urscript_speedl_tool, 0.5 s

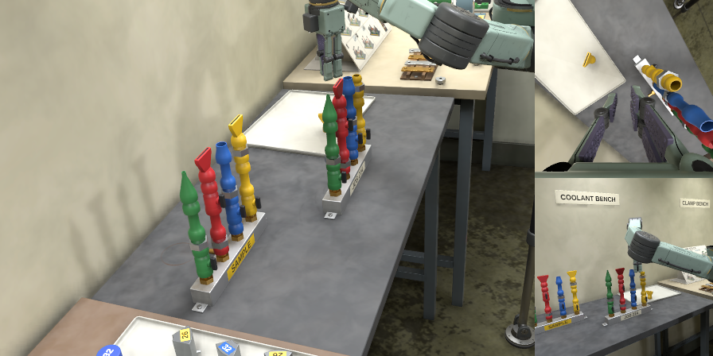R 80 514 1341, 0 100 0, 47 0 -88, 22. Base. Camera 717, -6 50 86, 99 12 0

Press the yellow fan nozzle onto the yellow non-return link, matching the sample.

speedl(in_tool([0.073, -0.164, 0.152, 0.00, -0.01, 0.73]), a=5)
rq_move(209)
set_base([0.000, 0.000, 0.000])
